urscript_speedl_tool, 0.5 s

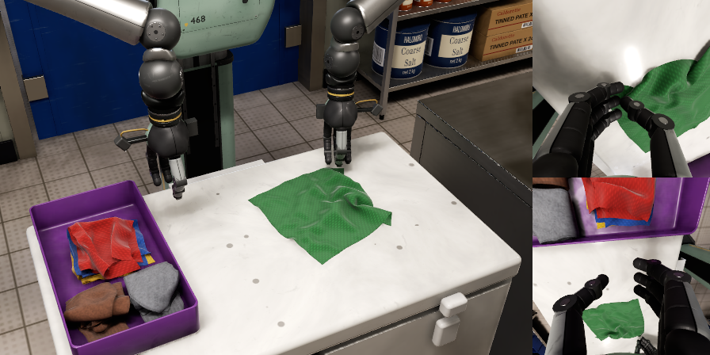R -184 786 1024, 0 100 1, -43 -1 90, 36, tips 0 -28 145, 23 26 147, 0 26 147, -23 26 147. L 166 892 1255, 1 98 -22, 3 -22 -98, 0, tips 0 7 144, 23 -6 145, 0 -8 147, -23 -5 145. Base. Camera 1780, 0 60 80, 100 0 0

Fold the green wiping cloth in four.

speedl(in_tool([-0.120, -0.034, 0.040, -0.01, 0.01, -0.07]), a=5) # right
rq_move(182) # right
set_thumb([0.000, 0.000, 0.000]) # right
set_index([0.000, 0.000, 0.000]) # right
set_middle([0.000, 0.000, 0.000]) # right
set_ring([0.000, 0.000, 0.000]) # right
speedl(in_tool([0.016, 0.052, -0.028, 0.15, 0.01, -0.30]), a=5) # left
rq_move(183) # left
set_thumb([0.000, 0.018, 0.000]) # left
set_index([0.000, -0.017, -0.002]) # left
set_middle([0.000, -0.018, -0.001]) # left
set_ring([0.000, -0.018, -0.002]) # left
set_base([0.000, 0.000, 0.000])
